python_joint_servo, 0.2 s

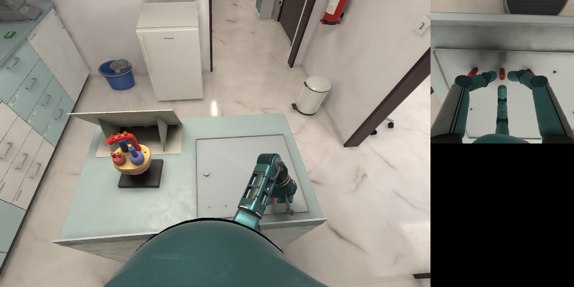R joints 32 17 79 -40 -93 -96, 383 -271 915, 0 0 -100, 49 87 0, 24, tips 0 -20 153, 17 10 152, -17 10 152. Torso joints 837. Base. Head -5 54. Camera 102 -6 1721, 58 -5 -81, -9 -100 0
arm.servo_j([0.554, 0.296, 1.372, -0.699, -1.617, -1.671])
arm.gripper.move(0.024)
arm.move_thumb(0.000, -0.020, 0.153)
arm.move_index(0.017, 0.010, 0.152)
arm.move_middle(-0.017, 0.010, 0.152)
torso.move(0.837)
base.move(0.000, 0.000, 0.000)
head.move(-0.086, 0.951)

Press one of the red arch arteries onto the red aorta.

arm.servo_j([0.554, 0.293, 1.333, -0.694, -1.579, -1.637])
arm.move_thumb(0.000, -0.021, 0.153)
head.move(-0.083, 0.951)
